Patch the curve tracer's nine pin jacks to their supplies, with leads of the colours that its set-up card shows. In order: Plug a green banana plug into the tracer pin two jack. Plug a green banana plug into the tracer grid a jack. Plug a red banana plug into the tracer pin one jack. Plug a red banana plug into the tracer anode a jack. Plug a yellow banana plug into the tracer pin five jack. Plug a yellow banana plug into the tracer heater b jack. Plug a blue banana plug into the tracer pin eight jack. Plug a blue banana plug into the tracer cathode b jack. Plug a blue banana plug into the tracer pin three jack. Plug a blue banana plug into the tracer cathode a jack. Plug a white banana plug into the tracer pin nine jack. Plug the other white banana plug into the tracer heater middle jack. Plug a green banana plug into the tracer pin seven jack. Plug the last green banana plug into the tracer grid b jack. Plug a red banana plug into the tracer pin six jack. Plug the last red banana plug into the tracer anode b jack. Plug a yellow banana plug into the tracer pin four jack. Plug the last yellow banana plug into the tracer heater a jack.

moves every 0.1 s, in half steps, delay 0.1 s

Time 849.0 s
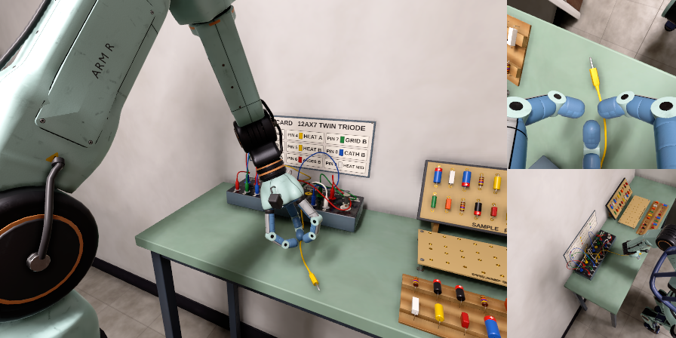C521 R522591379537589472430546554017t500484633i514508632m486508632e471464355

R505532474
R502520490
hold
hold
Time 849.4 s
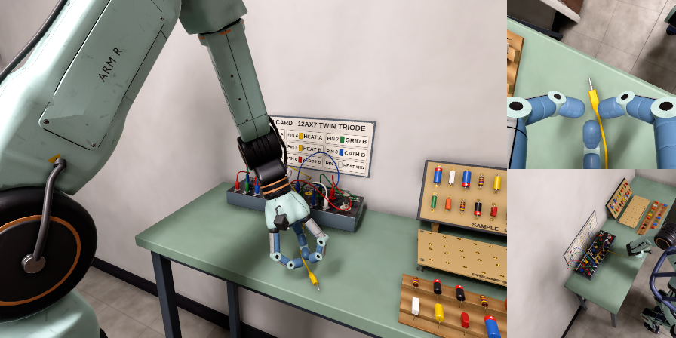C521 R524597373537588472430547554017t500484633i514508632m486508632e474466356

hold
R504500506500512500500
R510502512500524500500
R514504516500538500500
R511504517500548500500
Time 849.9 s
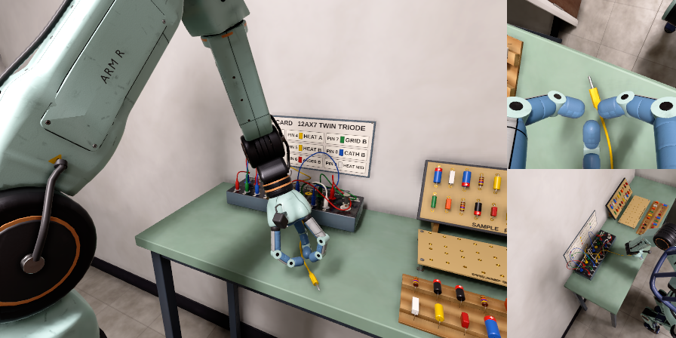C521 R525597375534588468435547560017t500484633i514508632m486508632e476468358

R511506517500554500500
R512506515500554500500
R510510514500548500500
R508514513500540500500
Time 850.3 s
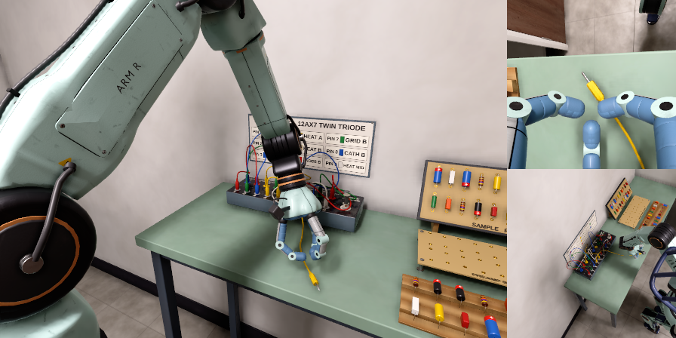C521 R527598378518589457467546582017t500484633i514508632m486508632e482476363

R505518508500528500500
R503520503500516500500
R502514501
hold
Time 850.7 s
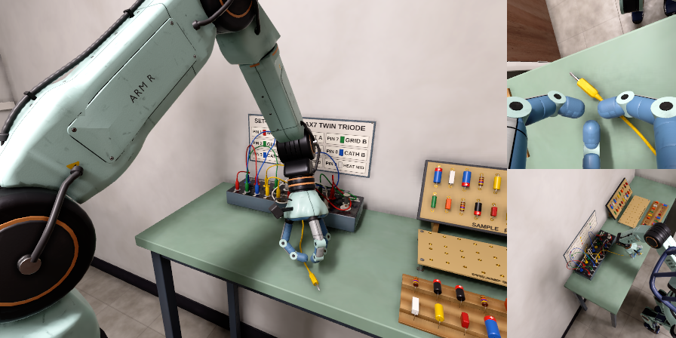C521 R528602380510588454482547587017t500484633i514508632m486508632e485480366

hold
hold
R498506493500496500500
R497514486500490500500
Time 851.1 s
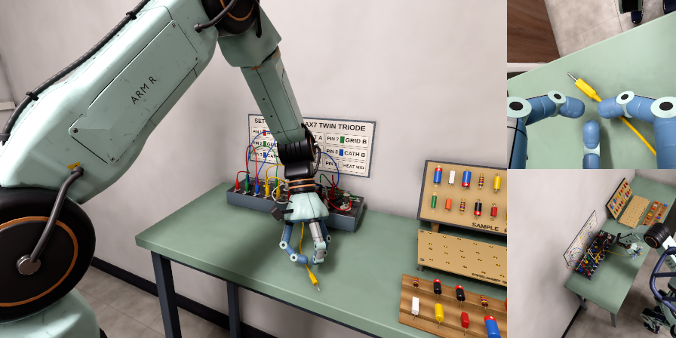C521 R528603379510589454482547587017t500484633i514508632m486508632e486480366

R497522484500488500500
R498526487500490500500
R501524492500494500500
R499516496
